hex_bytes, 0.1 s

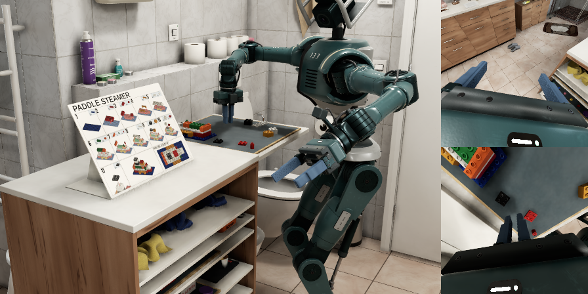R 30 527 2028, -1 100 0, 88 0 48, 12. L 147 407 1065, -79 47 -38, -29 25 92, 110. Base. Camera 1506, 0 30 95, 100 0 0

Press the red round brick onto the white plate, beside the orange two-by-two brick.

6D883082880A80B6B8E36800800800800800800000800800800
